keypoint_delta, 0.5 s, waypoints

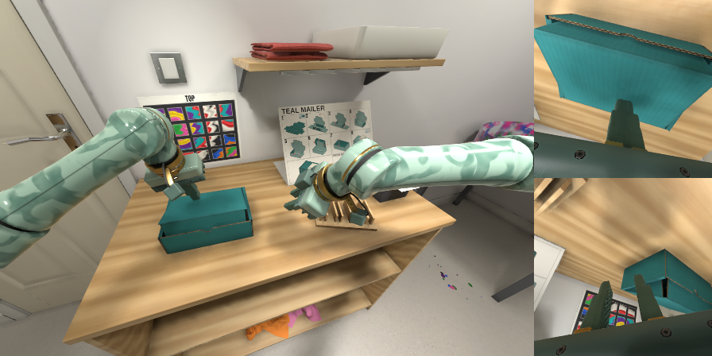R 65 308 331, -41 76 50, -45 30 -84, 30. L -190 312 354, 10 95 31, -97 16 -20, 0. Base. Head -15 36. Camera 445, 0 59 81, 100 0 0

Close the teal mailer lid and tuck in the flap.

R611503537497483516522505517 L505542472502501497502501497 B500500500
